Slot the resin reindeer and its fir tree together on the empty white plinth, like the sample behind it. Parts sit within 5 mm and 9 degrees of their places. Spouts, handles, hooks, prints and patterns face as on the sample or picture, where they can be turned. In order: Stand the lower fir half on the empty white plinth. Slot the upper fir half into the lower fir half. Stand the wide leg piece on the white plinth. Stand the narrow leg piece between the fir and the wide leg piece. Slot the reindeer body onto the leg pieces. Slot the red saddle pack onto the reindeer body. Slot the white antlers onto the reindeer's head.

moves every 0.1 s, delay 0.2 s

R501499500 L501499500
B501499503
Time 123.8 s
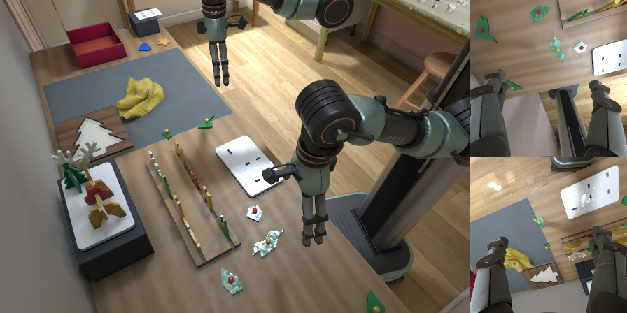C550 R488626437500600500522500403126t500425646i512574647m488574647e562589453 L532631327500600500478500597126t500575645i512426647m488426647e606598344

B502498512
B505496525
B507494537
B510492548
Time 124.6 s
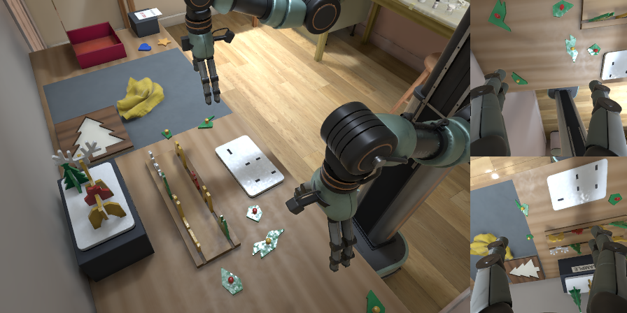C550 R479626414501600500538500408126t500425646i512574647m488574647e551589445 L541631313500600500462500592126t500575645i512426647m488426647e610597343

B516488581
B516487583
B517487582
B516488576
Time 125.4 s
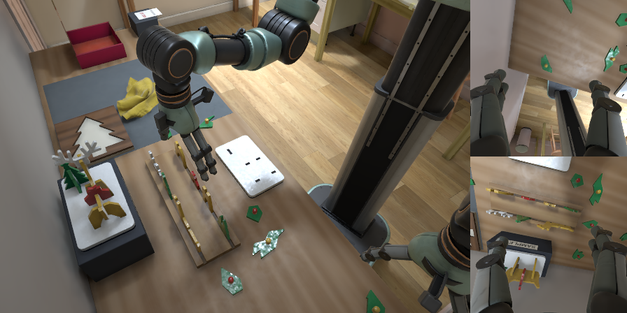C550 R475626352501600500574500433126t500425646i512574647m488574647e528589410 L574631287500600500426500567126t500575645i512426647m488426647e624598343

B506494533
B503496520
hold
hold
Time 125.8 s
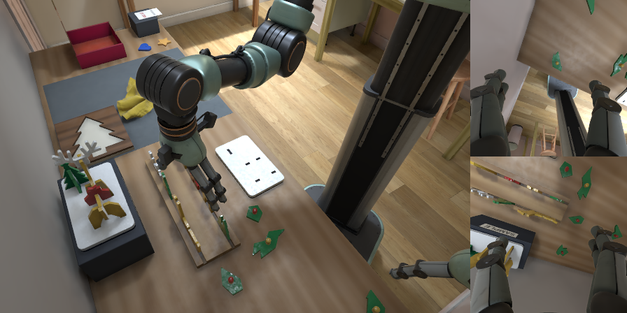C550 R479626335500600500582500442126t500425646i512574647m488574647e524589398 L585631283500600500419500558126t500575645i512426647m488426647e629598345

hold
hold
hold
hold
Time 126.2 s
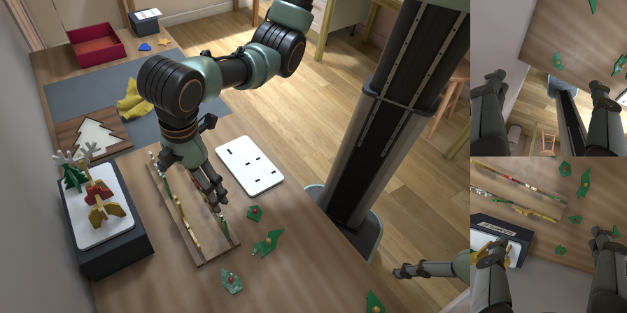C550 R479626335500600500582500443126t500425646i512574647m488574647e523589397 L586630283500600500418500557126t500575645i512426647m488426647e629598345

hold
hold
R501499501500501500500t500501500i500499500m500499500
R501499501500504500500t500509500i500491500m500491500
R501499501500509500500t500512500i500488500m500488500
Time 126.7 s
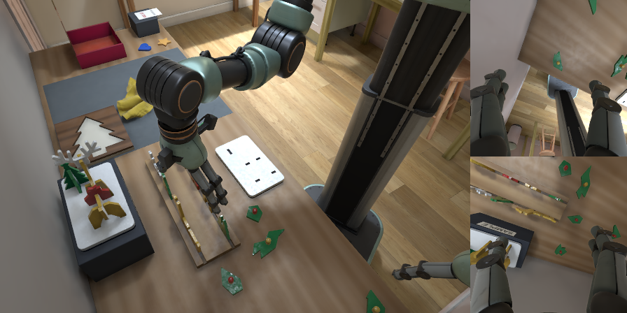C550 R479626334500600500582500443126t500425646i512574647m488574647e523589397 L586630283500600500418500557126t500575645i512426647m488426647e629598345

R502499501499514501500t500511500i500489500m500489500
R503499502499518501500t500508499i500490499m500490499
R504499502499520501500t500507500i500489500m500489500
R504499503500520500500t500506500i500489500m500489500
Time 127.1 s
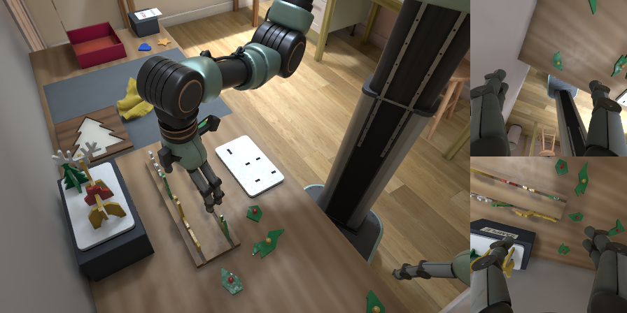C550 R479626334500600500575500434109t500436646i512562647m488562647e524590397 L586631283500600500418500557126t500575645i512426647m488426647e629598345

R504499503500519500500t500506500i500488500m500488500
R505499503500520501500t500507500i500489500m500489500
R506499503499520501500t500508500i500489500m500489500
R507499504499520501500t500508500i500488500m500488500
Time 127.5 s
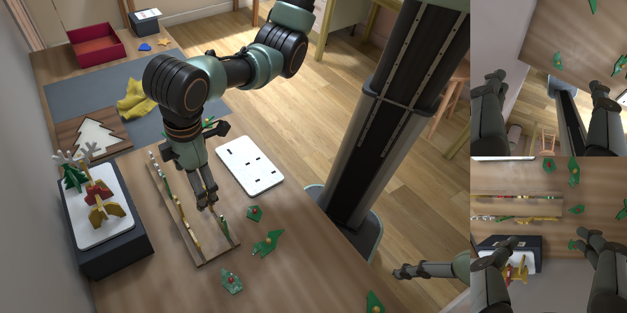C550 R481626335500600499553500416088t500444646i512549647m488549647e525590398 L586630283500600500418500557126t500575645i512426647m488426647e629598345

R507499504499520500500t500509500i500488500m500488500
R508499504499520500500t500509500i500488500m500488500
R508499504499519500500t500509500i500488500m500488500
R509499505499519500500t500510500i500488500m500488500
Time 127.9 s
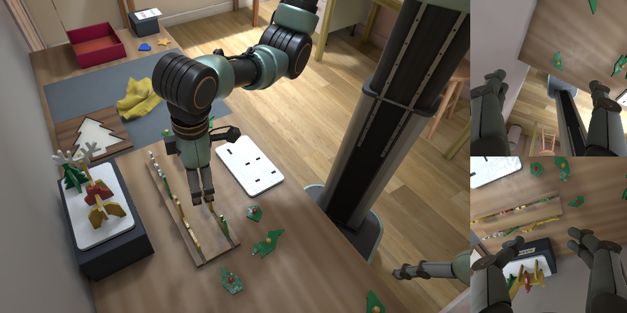C550 R483626336498600499527499404065t500453646i512536647m488536647e528592399 L586630283500600500418500557126t500575645i512426647m488426647e629598345

R509499505499520500500t500512500i500494500m500494500
R510499506499520501500t500512500i500494500m500494500
R509499505499520501500t500513500i500496500m500496500
R509499505500520500500t500503499i500497499m500497499
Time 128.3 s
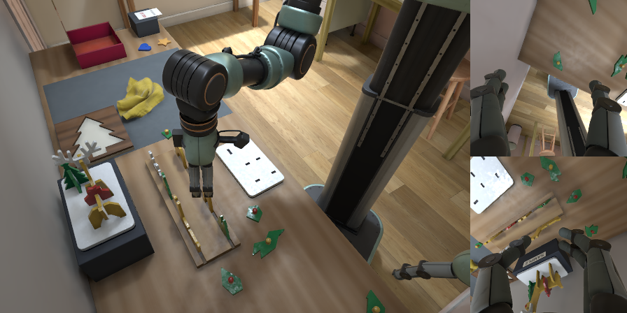C550 R486626338498600498500498400041t500465646i512523647m488523647e531593401 L586631283500600500418500557126t500575645i512426647m488426647e629598345

R508499504499520500500t500511496i500490497m500490497
R508500504499520500500t500503500i500499500m500499500
R507505504499520500500t500510497i500494498m500494498
R507512504499519500500t500499501i500504501m500504501
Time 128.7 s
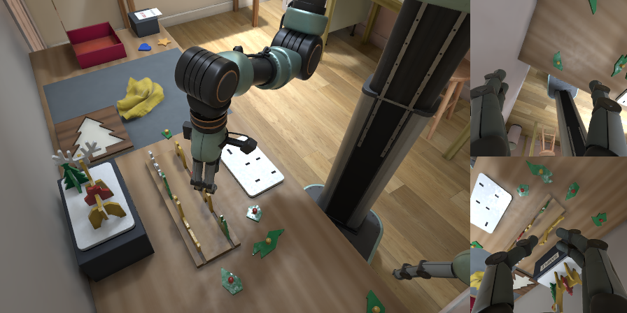C550 R489626339497600498471497404025t500476645i512518646m488518646e535595402 L586630283500600500418500557126t500575645i512426647m488426647e629598345

R506524504499519500500t500500501i500503501m500503501
R506536504499520500500
R505545503498520500500
R504548502498519500500
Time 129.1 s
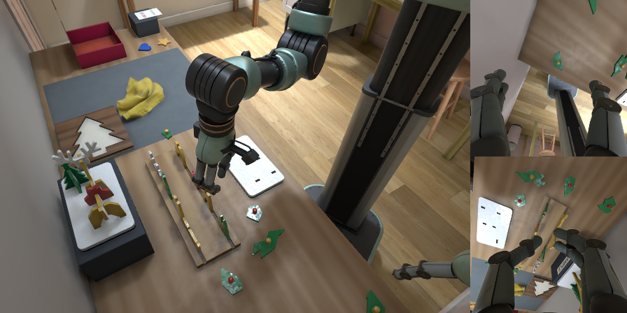C550 R492631340496600498446496416020t500480644i512517646m488517646e538596404 L586630283500600500418500557126t500575645i512426647m488426647e629598345

R503548503498520500500
R502541502498519501500
R502531502499516501500
R502519501499512500500
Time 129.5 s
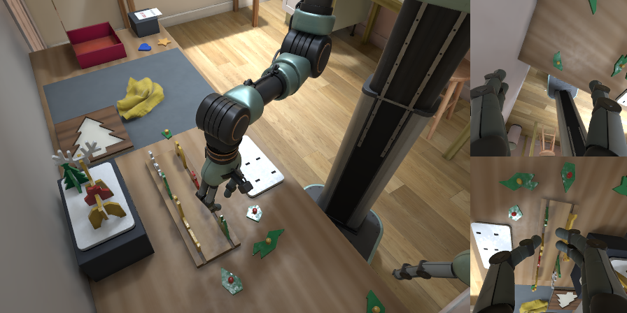C550 R493650341495600497425495435021t500480645i512519647m488519647e541598408 L586630283500600500418500557126t500575645i512426647m488426647e629598345

R501507500499507500500
hold
hold
R500499501
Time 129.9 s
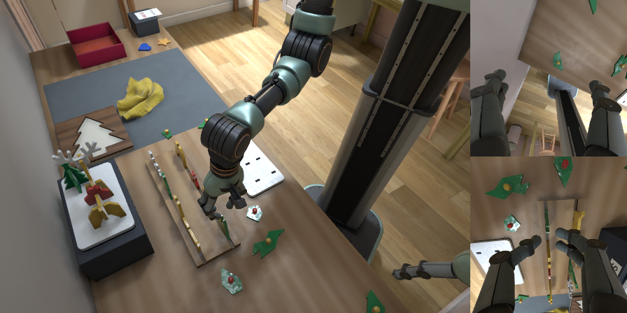C550 R494660341495600497414494449021t500480645i512519647m488519647e542598409 L586630283500600500418500557126t500575645i512426647m488426647e629598345

R500500501
R501505501
R501512500499500500500
R501523500
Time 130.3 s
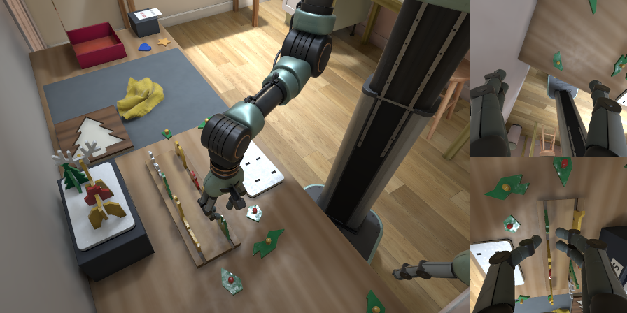C550 R494660341495600497414494450021t500480645i512519647m488519647e542598409 L586630283500600500418500557126t500575645i512426647m488426647e629598345

R500531500
R501533500
R501529501
R501521501
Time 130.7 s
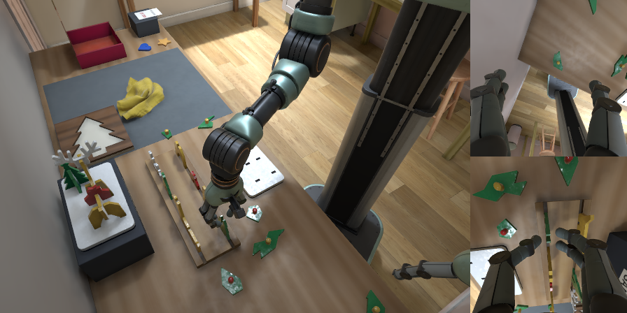C550 R494671341495600497414494450021t500480645i512519647m488519647e541598409 L586630283500600500418500557126t500575645i512426647m488426647e629598345

R500513501
R500506501
hold
hold
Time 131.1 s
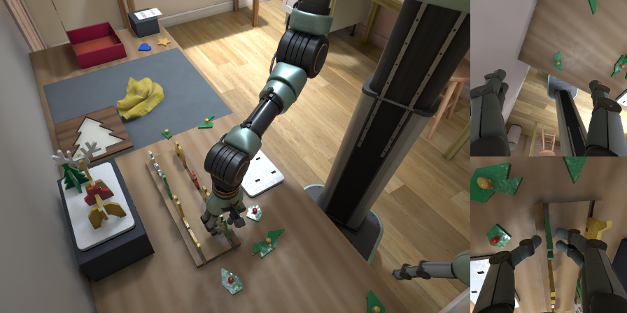C550 R494679341495600496414494450021t500480645i512519647m488519647e539597407 L586630283500600500418500557126t500575645i512426647m488426647e629598345

hold
R501499501
hold
R502498501
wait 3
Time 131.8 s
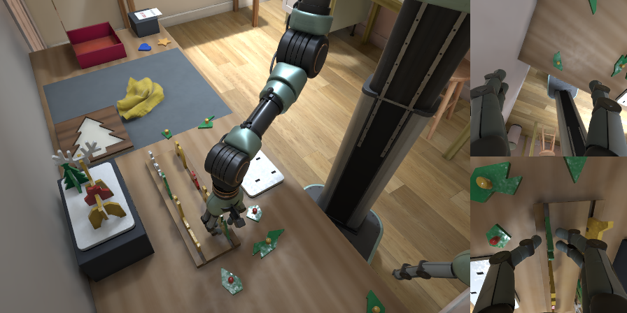C550 R494679341495600496414493450021t500480645i512519647m488519647e539597407 L586631283500600500418500557126t500575645i512426647m488426647e629598345

Rt500504500i500496500m500496500
Ri500495500m500495500
Rt500505500i500495500m500495500
Rt500504500i500495500m500495500
Rt500504500i500495500m500495500
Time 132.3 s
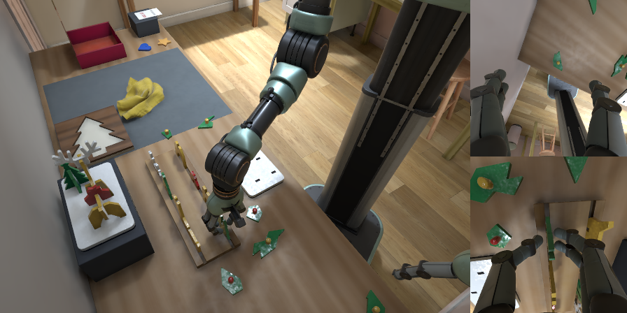C550 R494679341495600496414493450015t500483645i512515647m488515647e539597407 L586630283500600500418500557126t500575645i512426647m488426647e629598345

Rt500504500i500495500m500495500
Rt500504500i500495500m500495500
Rt500504500i500495500m500495500
Rt500504498i500496498m500496498
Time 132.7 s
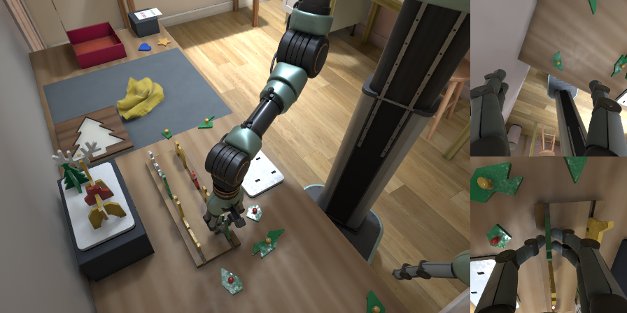C550 R494679341495600496414493450005t500488645i512510647m488510647e539597407 L586630283500600500418500557126t500575645i512426647m488426647e629598345

Rt500514493i500489495m500489495
Rt500523486i500482490m500482490
Rt500526485i500480490m500480490
Ri500480490m500480490
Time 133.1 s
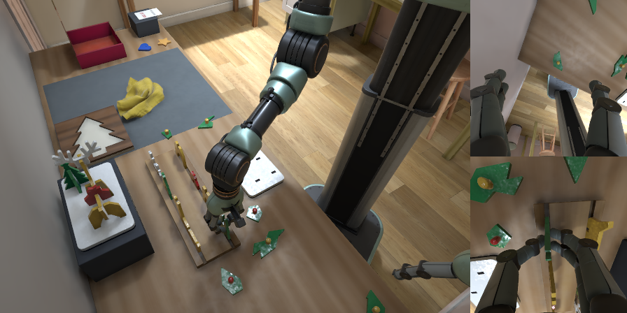C550 R494679341495600496414493450002t500489645i512508646m488508646e539597407 L586631283500600500418500557126t500575645i512426647m488426647e629598345

hold
Rt500524486
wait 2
R501493502
R501485505500499500500
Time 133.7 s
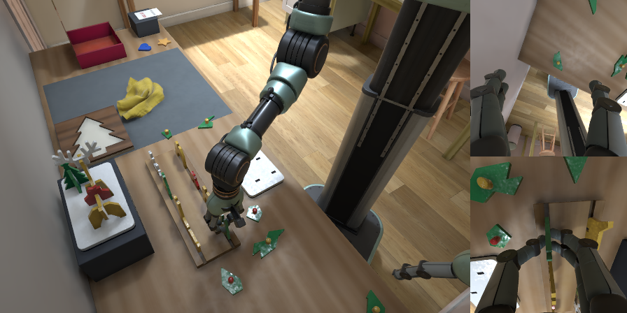C550 R494679341495600496414493450001t500490644i512508646m488508646e539597407 L586630283500600500418500557126t500575645i512426647m488426647e629598345

R501473512
R501464522
R501466534
R501473544
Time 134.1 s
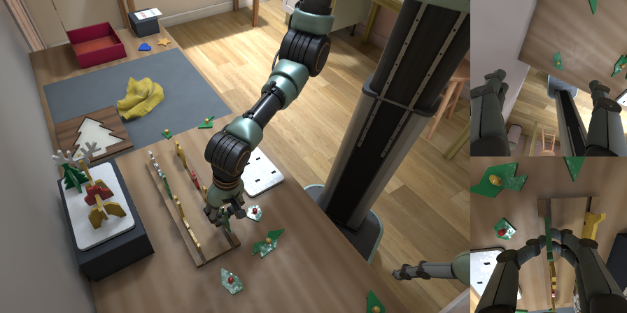C550 R494672344495600496414493449001t500490644i512508646m488508646e541599410 L586631283500600500418500557126t500575645i512426647m488426647e629598345

R502485550
R502494553500499500500
R502499554
R502500554500499500500
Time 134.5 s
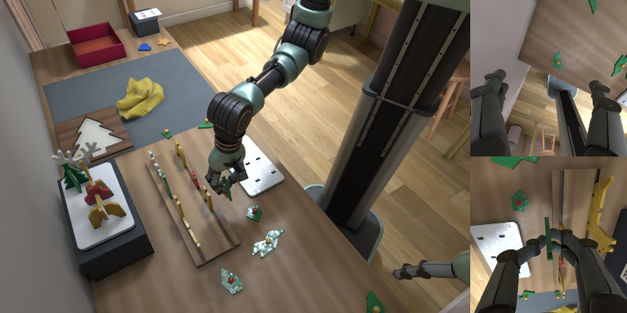C550 R495662362494600496414493449001t500490644i512508646m488508646e544601427 L586630283500600500418500557126t500575645i512426647m488426647e629598345

R502500555
R502500553500499500500
R502505554
R502511552500499500500
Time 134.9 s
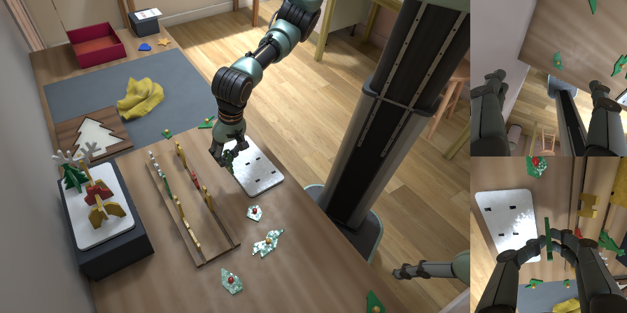C550 R496662384494600496415493448001t500490644i512508646m488508646e542598451 L586630283500600500418500557126t500575645i512426647m488426647e629597345

R502520546
R502525539
R502523529
R502515518
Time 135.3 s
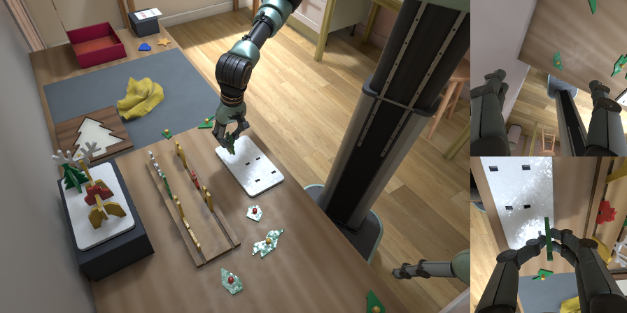C550 R497669404494600496416493447001t500490644i512508646m488508646e537589472 L586630283500600500418500557126t500575645i512426647m488426647e629597345

R502508508
R501504503500499500500
R501502500
R500501500
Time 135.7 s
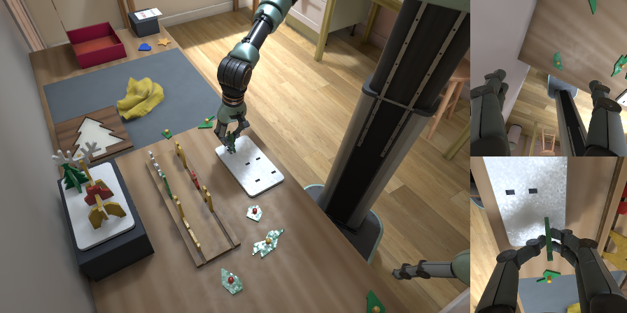C550 R497675411494600496416493447001t500490644i512508646m488508646e537585477 L586630283500600500418500557126t500575645i512426647m488426647e629597345

hold
hold
hold
R501501499
R500502499501500499500
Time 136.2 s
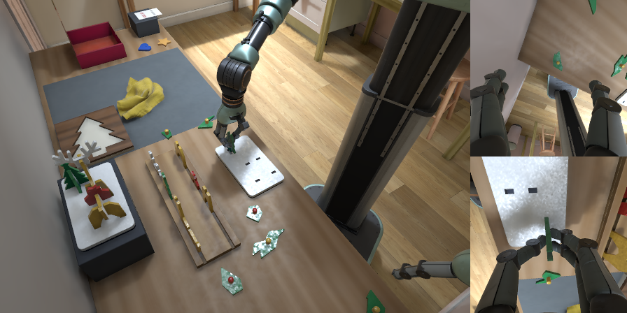C550 R497675411495600496416493446001t500490644i512508646m488508646e537586476 L586630283500600500418500557126t500575645i512426647m488426647e629597345

R500503499
R500502500500500500500
R501502501
R501501501
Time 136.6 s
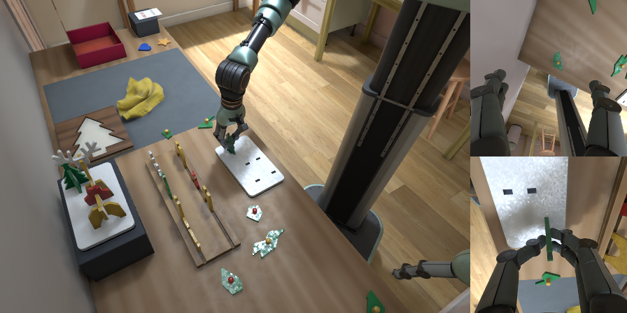C550 R496677410496600496416494446001t500490644i512508646m488508646e537587475 L586630283500600500418500557126t500575645i512426647m488426647e629597345

R501501501
R501501500
R501502500
R501502500
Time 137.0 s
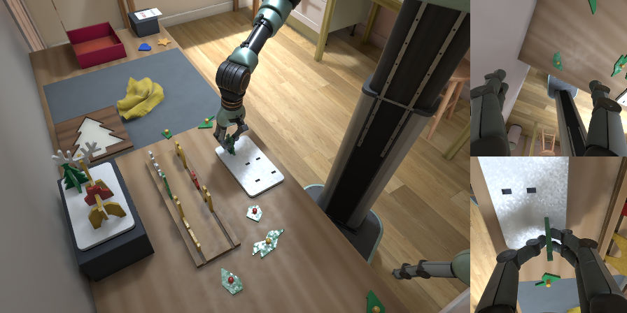C550 R496677410495600496416494446001t500490644i512508646m488508646e538587475 L586630283500600500418500557126t500575645i512426647m488426647e629597345

hold
hold
hold
R501502501t500512494i500489495m500489495
R501504501t500501500i500499500m500499500
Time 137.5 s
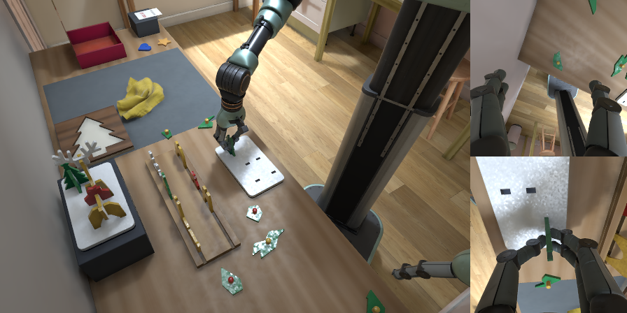C550 R496678410495600496416494446001t500490644i512508646m488508646e538588474 L586630283500600500418500557126t500575645i512426647m488426647e629597345

R501503500t500499500i500501500m500501500
Rt500498500i500503500m500503500
Rt500497499i500504499m500504499
Rt500492500i500509500m500509500
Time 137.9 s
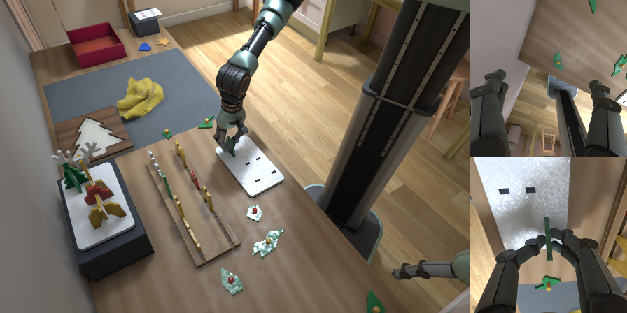C550 R496680410495600496416494446004t500488645i512510647m488510647e539588473 L586630283500600500418500557126t500575645i512426647m488426647e629597345

Rt500492500
Rt500495501
hold
hold
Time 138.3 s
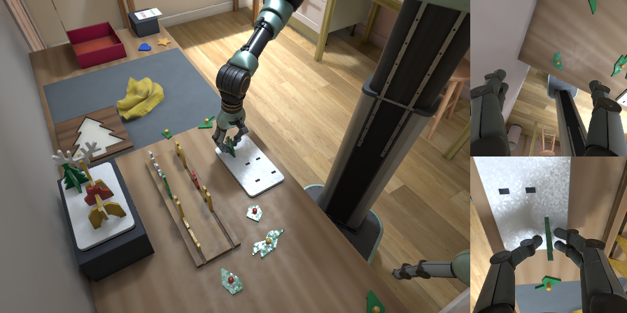C550 R496680410495600496416494446019t500481645i512517647m488517647e539588473 L586630283500600500418500557126t500575645i512426647m488426647e629597345

R501493501
R501485501
R500472500
R498462499
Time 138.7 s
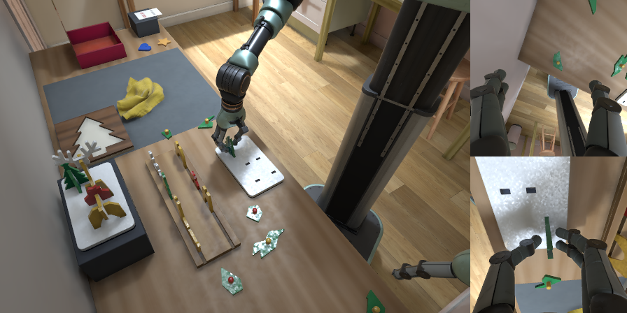C550 R497678410495600496416494446022t500480645i512519647m488519647e538588474 L586630283500600500418500557126t500575645i512426647m488426647e629597345

R494461494
R487467488
R477479480
R469489473500501500500
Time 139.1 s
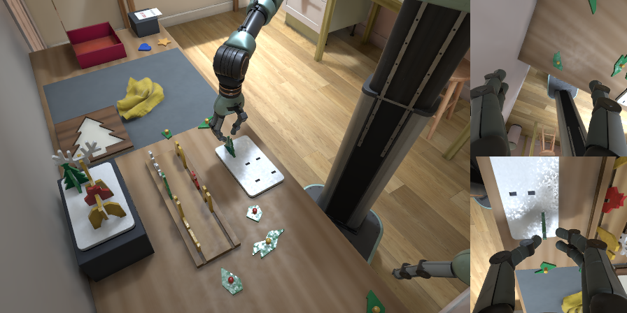C550 R495664409495600496416494446022t500480645i512519647m488519647e532582479 L586630283500600500418500557126t500575645i512426647m488426647e629597345

R464496468
R461498465500501500500
R461499465500501500500
R461499466500501501500
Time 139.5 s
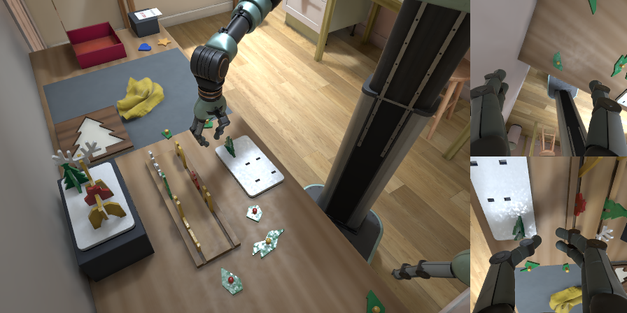C550 R481660397495600496415494447022t500480645i512519647m488519647e523586470 L586630283500600500418500557126t500575645i512426647m488426647e629597345

R461499467500501501500
R462499467500501501500
R465498469500501501500
R471498474500501501500
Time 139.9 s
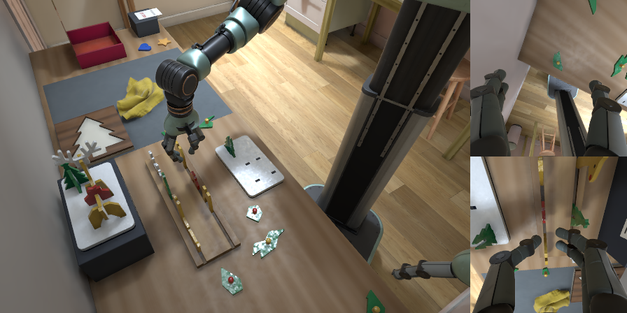C550 R464660383495600496415494448022t500480645i512519647m488519647e517592450 L586630283500600500418500557126t500575645i512426647m488426647e629597345

R480498482
R488499489
R496499496
hold
